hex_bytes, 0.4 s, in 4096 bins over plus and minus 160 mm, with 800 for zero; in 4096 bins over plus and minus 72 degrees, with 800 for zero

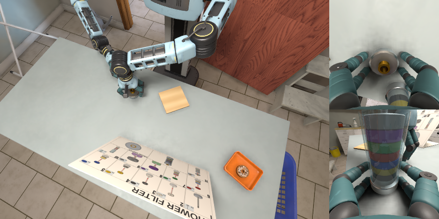R -210 695 491, 65 17 -74, -75 -1 -66, 53, tips 19 -34 130, 19 36 131, -19 36 131, -19 -35 131. L -168 701 383, 0 100 0, -100 0 0, 63, tips 19 40 131, 19 -39 131, -19 -39 131, -19 40 131. Base. Camera 725, -1 93 38, 100 1 0

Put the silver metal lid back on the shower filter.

8008078017FE7F87FBA7B8008008008008008008008008008008008007FA8018118008008006E4800800800800800800800800800800800800800800800
